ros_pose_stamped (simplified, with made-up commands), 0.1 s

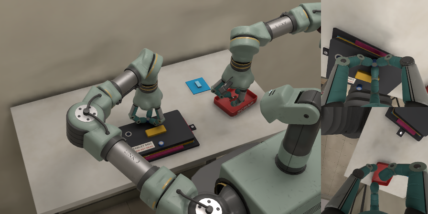R 371 -148 120, 0 0 -100, 99 -16 0, 9, tips 0 0 147, 17 9 108, -16 10 108. L 509 82 38, 0 0 -100, 74 -68 0, 11, tips 0 14 131, 11 -7 132, -12 -6 132. Base. Camera -311 568 1081, 58 -38 -72, -53 -85 1
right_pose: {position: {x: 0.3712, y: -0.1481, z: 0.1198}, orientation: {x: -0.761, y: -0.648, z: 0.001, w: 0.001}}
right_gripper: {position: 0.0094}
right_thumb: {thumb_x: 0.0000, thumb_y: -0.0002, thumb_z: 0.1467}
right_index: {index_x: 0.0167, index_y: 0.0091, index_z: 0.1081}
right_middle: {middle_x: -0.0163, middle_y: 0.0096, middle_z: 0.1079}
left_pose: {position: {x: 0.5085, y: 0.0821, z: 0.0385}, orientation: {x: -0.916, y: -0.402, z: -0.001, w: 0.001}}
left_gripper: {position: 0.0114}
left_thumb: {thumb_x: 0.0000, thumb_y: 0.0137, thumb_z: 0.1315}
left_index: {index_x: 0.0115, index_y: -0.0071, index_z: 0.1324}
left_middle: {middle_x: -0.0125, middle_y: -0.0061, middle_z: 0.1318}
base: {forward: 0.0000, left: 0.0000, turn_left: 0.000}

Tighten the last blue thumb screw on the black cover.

right_pose: {position: {x: 0.3712, y: -0.1481, z: 0.1200}, orientation: {x: -0.761, y: -0.648, z: 0.000, w: 0.001}}
right_gripper: {position: 0.0095}
right_thumb: {thumb_x: 0.0000, thumb_y: -0.0006, thumb_z: 0.1469}
right_index: {index_x: 0.0160, index_y: 0.0091, index_z: 0.1081}
right_middle: {middle_x: -0.0163, middle_y: 0.0097, middle_z: 0.1078}
left_pose: {position: {x: 0.5083, y: 0.0815, z: 0.0382}, orientation: {x: -0.992, y: -0.129, z: -0.001, w: 0.001}}
left_gripper: {position: 0.0000}
left_thumb: {thumb_x: 0.0000, thumb_y: 0.0068, thumb_z: 0.1273}
left_index: {index_x: 0.0006, index_y: 0.0008, index_z: 0.1242}
left_middle: {middle_x: -0.0004, middle_y: -0.0012, middle_z: 0.1237}
